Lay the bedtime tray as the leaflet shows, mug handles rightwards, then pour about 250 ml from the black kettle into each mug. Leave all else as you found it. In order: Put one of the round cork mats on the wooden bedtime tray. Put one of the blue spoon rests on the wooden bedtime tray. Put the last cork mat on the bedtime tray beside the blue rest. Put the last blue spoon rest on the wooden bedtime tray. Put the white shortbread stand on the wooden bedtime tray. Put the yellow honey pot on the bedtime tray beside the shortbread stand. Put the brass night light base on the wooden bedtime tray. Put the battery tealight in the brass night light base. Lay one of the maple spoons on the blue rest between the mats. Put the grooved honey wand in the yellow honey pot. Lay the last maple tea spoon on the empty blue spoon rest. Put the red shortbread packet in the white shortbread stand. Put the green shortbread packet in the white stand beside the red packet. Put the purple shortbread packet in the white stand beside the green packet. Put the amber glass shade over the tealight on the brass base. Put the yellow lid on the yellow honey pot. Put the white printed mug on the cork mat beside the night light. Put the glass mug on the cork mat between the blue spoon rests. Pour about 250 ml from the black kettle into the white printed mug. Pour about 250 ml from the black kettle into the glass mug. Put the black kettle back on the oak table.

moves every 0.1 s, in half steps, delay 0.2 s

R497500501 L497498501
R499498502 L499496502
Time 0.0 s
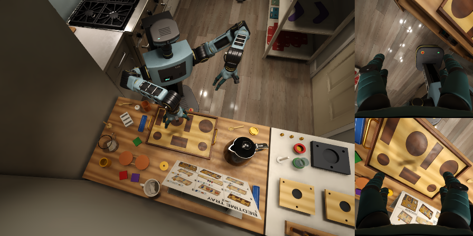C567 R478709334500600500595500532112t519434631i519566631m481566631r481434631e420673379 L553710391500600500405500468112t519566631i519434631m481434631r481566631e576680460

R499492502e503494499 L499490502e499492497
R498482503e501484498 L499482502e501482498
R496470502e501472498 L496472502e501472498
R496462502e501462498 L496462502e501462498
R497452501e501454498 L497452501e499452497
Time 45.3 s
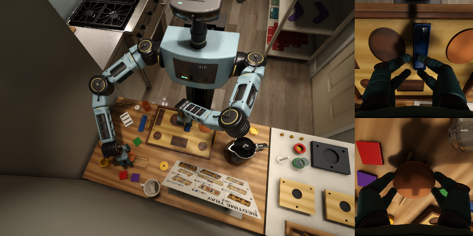C567 R404745293500600500474500597075t519455631i519546631m481546631r481455631e394656362 L490741343500600500596500474012t519514631i519486631m481486631r481515631e539644303

R606480530e503486492
R584484524
R562488517
R538492511
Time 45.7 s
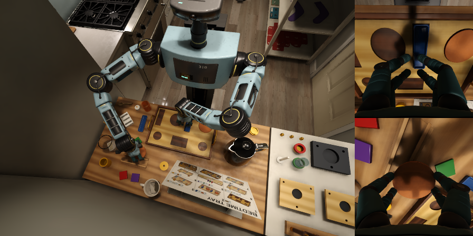C567 R421742298500600500474500597075t519455631i519546631m481546631r481455631e394654362 L490741342500600500596500474012t519514631i519486631m481486631r481515631e540644303

hold
hold
hold
hold
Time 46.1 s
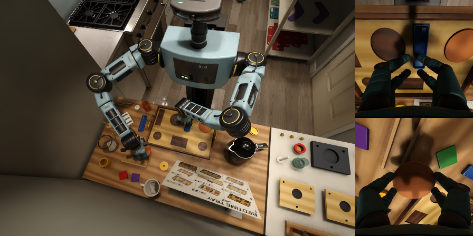C567 R425741299500600500474500597075t519455631i519546631m481546631r481455631e394653361 L490741342500600500596500474012t519514631i519486631m481486631r481515631e539644303

hold
hold
R503498502
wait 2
B499499497
B497497487
R502498501 B494494472
B491492457
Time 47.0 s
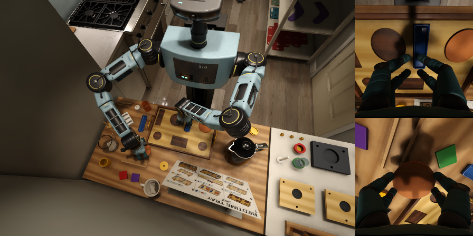C567 R425741300500600500475500597075t519455631i519546631m481546631r481455631e394653362 L489741343500600500596500473012t519514631i519486631m481486631r481515631e539644303

B488489446
B486487437
B484486430
B483485426
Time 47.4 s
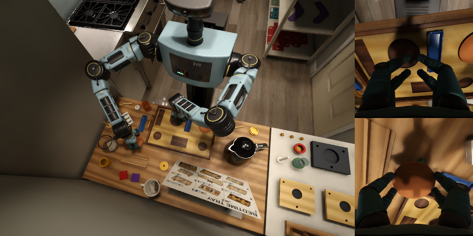C567 R410741318500600500488500599075t519455631i519546631m481546631r481455631e388653380 L479741352500600500592500460012t519514631i519486631m481486631r481515631e526644305

B484485427
B485486430
B486488436
B487489444
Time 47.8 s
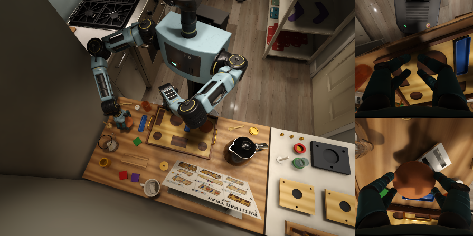C567 R389741355501600500512500599075t519455631i519546631m481546631r481455631e383653424 L465741371500600500579500439012t519514631i519486631m481486631r481515631e496644316

B490491456
B493494470
B497497484
hold
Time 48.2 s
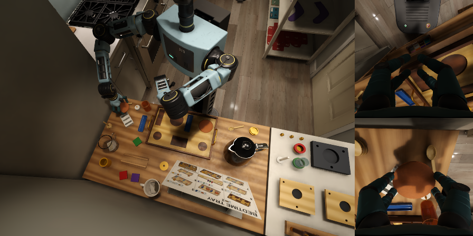C567 R382741377500600500525500597075t519455631i519546631m481546631r481455631e385653444 L459741383500600499571500429012t519514631i519486631m481486631r481515631e484644323

hold
R503500499
hold
hold
